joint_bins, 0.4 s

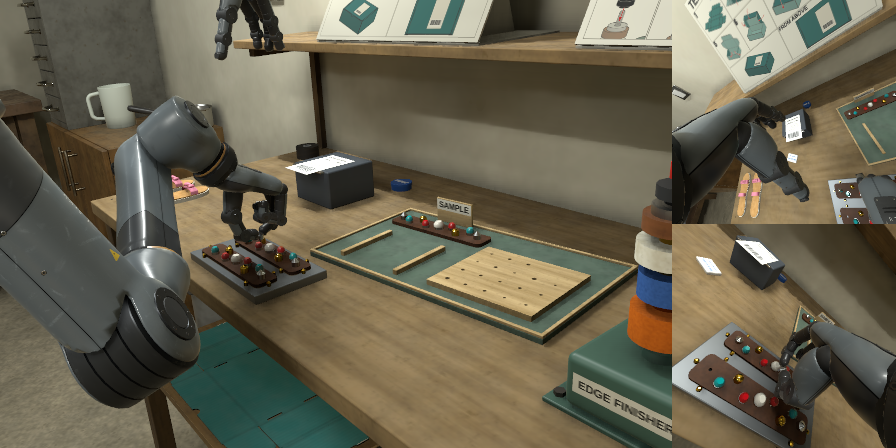R joints 13 28 -36 118 -4 -91 61, 531 -154 49, 4 -1 -100, 95 -30 4, 0, tips 17 34 107, 25 57 109, 6 44 64, -14 43 57. L joints 103 30 -70 68 -109 82 -120, 619 -94 323, 0 0 -100, -100 0 0, 96, tips 17 13 122, 29 -106 123, 6 -107 125, -18 -107 121. Torso joints 649. Camera -114 -773 392, 75 56 -35, 57 -82 -8

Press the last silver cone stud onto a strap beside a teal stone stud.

143 100 96 109 104 112 151 0 128 128 128 128 128 128 128 128 128 128 128 128 128 128 128 128 128 128 128 255 128 128 128 128 128 128 128 128 128 128 128 128 129
